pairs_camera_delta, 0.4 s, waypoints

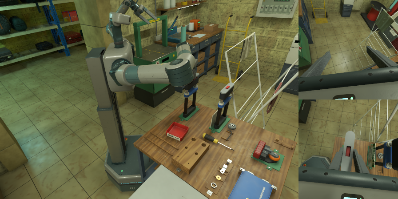R 297 -165 1200, 39 51 77, 73 33 -59, 35. L 22 -723 1579, 77 42 48, 47 14 -87, 128. Base. Camera 1709, -7 -83 -56

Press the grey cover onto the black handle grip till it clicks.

R: position x=+1 y=+9 z=+6 grip=-34 | L: position x=+0 y=+0 z=+0 | base forward=+0 left=+0 turn_left=+0.0
